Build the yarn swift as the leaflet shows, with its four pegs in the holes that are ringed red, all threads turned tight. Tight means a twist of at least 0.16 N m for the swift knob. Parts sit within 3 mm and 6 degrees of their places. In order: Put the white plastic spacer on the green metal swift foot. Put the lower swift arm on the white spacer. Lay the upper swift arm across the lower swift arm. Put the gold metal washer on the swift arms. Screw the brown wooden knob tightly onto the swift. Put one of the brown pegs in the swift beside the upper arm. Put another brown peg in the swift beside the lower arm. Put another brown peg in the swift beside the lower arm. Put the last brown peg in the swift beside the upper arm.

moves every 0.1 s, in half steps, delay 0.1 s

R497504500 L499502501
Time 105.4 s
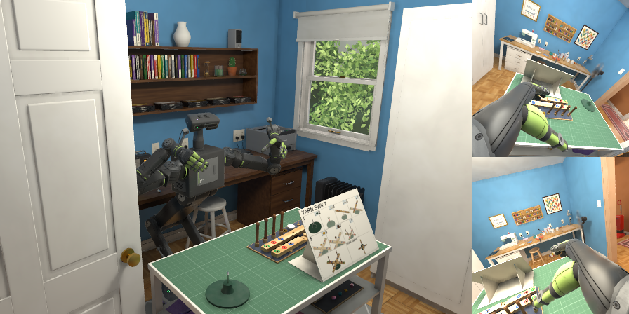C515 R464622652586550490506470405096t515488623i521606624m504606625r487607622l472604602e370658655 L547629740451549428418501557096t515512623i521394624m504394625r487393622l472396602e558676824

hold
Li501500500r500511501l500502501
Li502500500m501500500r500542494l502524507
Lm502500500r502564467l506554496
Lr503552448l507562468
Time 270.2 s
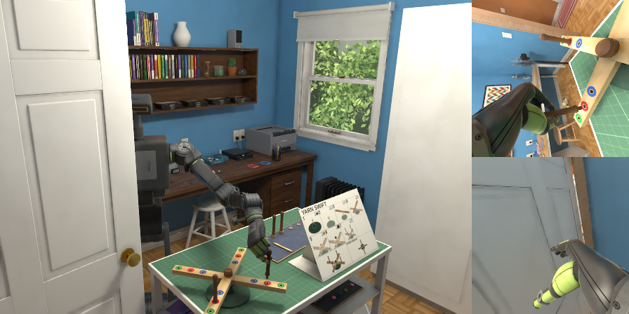C515 R333586575566550445453471417096t515488623i521606624m504606625r487607622l472604602e256623629 L527675545560575471543500590003t516467624i517443625m507455563r490457556l478459551e487658648

L501514496
L501516496
L500510497
hold
hold
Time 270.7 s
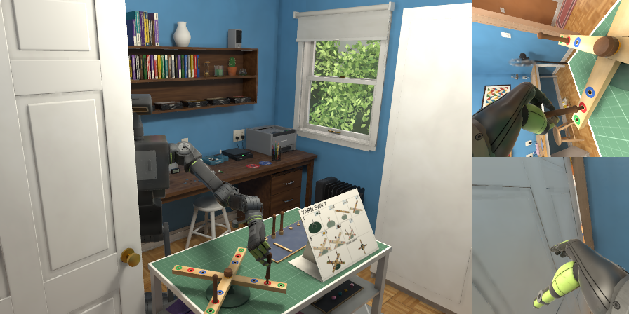C515 R333586575566550445453471417096t515488623i521606624m504606625r487607622l472604602e256623629 L527678543560575471543500590003t516467624i517443625m507455563r490457556l478459551e486658647

hold
Lt503489497i501510497l500499500
L501502501
hold
hold
Lt500490496
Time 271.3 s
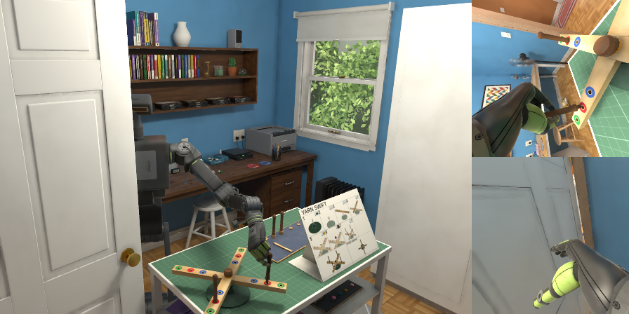C515 R333586575566550445453471417096t515488623i521606624m504606625r487607622l472604602e256623629 L528678543560575471543500590002t517466624i516442626m507455563r490457556l478458551e486658647

hold
hold
L501502507
L504506510
L506508506
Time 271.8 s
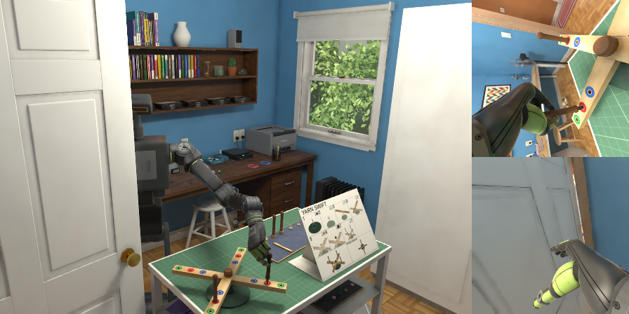C515 R333586575566550445453471417096t515488623i521606624m504606625r487607622l472604602e256623629 L528678544560575471543500590002t516466623i516442626m507455563r490457556l478458551e486658648

L504508499
L501508499
L499508501
L499508504
L500506503
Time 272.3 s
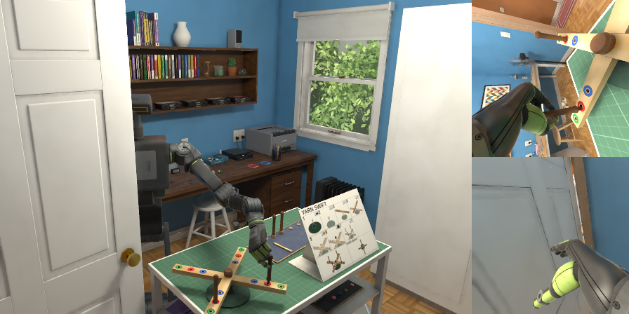C515 R333586575566550445453471417096t515488623i521606624m504606625r487607622l472604602e256623629 L528680544560575471543500590002t516466623i516442626m507455563r490457556l478458551e486658647

L500504503
hold
hold
hold
hold
L500492503
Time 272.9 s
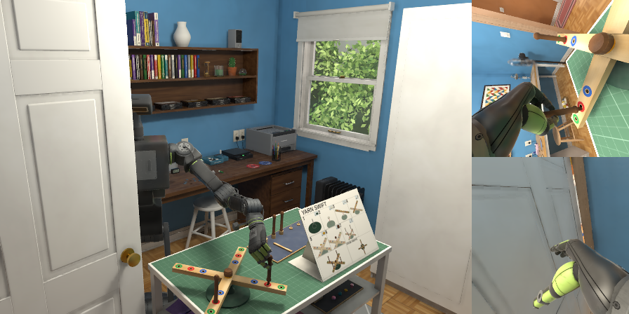C515 R333586575566550445453471417096t515488623i521606624m504606625r487607622l472604602e256623629 L528681544560575471543500590002t516466623i516442626m507455563r490457556l478458551e486659647

L500486503
L501484501
L501490501
hold
L500498503
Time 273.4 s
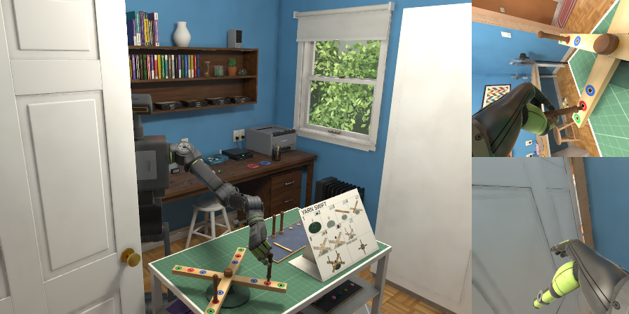C515 R333586575566550445453471417096t515488623i521606624m504606625r487607622l472604602e256623629 L529678544560575471543500590002t516466623i516442626m507455563r490457556l478458551e486657647

hold
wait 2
L497502500t500491498i501511496
L493504499
hold
L497502500
